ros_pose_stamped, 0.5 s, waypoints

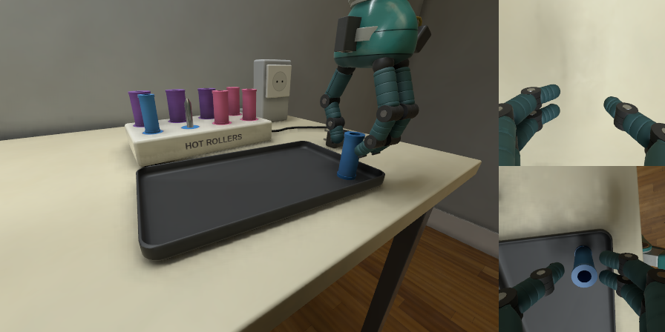R 329 -317 860, -1 -1 -100, -98 18 1, 36, tips 0 -27 146, 12 26 147, -12 26 147. L 454 269 950, 0 -2 -100, 100 0 0, 46, tips 0 32 146, 12 -31 147, -12 -31 147. Base. Head -33 24. Camera 173 -50 942, 77 -50 -41, -55 -84 0
right_pose: {position: {x: 0.3294, y: -0.3173, z: 0.8599}, orientation: {x: 0.641, y: -0.768, z: 0.000, w: 0.006}}
right_gripper: {position: 0.0362}
right_thumb: {thumb_x: 0.0000, thumb_y: -0.0272, thumb_z: 0.1457}
right_index: {index_x: 0.0115, index_y: 0.0262, index_z: 0.1465}
right_middle: {middle_x: -0.0115, middle_y: 0.0259, middle_z: 0.1470}
left_pose: {position: {x: 0.4544, y: 0.2686, z: 0.9499}, orientation: {x: 0.709, y: 0.705, z: -0.007, w: 0.007}}
left_gripper: {position: 0.0458}
left_thumb: {thumb_x: 0.0000, thumb_y: 0.0321, thumb_z: 0.1457}
left_index: {index_x: 0.0115, index_y: -0.0306, index_z: 0.1467}
left_middle: {middle_x: -0.0115, middle_y: -0.0310, middle_z: 0.1467}
base: {forward: 0.0000, left: 0.0000, turn_left: 0.000}
head: {pan: -0.577, tilt: 0.418}

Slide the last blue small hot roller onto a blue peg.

right_pose: {position: {x: 0.3294, y: -0.3173, z: 0.8602}, orientation: {x: 0.641, y: -0.768, z: 0.000, w: 0.006}}
right_gripper: {position: 0.0195}
right_thumb: {thumb_x: 0.0000, thumb_y: -0.0173, thumb_z: 0.1457}
right_index: {index_x: 0.0115, index_y: 0.0182, index_z: 0.1465}
right_middle: {middle_x: -0.0115, middle_y: 0.0162, middle_z: 0.1471}
left_pose: {position: {x: 0.4543, y: 0.2686, z: 0.9499}, orientation: {x: 0.709, y: 0.705, z: -0.007, w: 0.007}}
left_gripper: {position: 0.0459}
left_thumb: {thumb_x: 0.0000, thumb_y: 0.0320, thumb_z: 0.1458}
left_index: {index_x: 0.0115, index_y: -0.0309, index_z: 0.1468}
left_middle: {middle_x: -0.0115, middle_y: -0.0314, middle_z: 0.1468}
base: {forward: -0.0001, left: 0.0000, turn_left: 0.000}
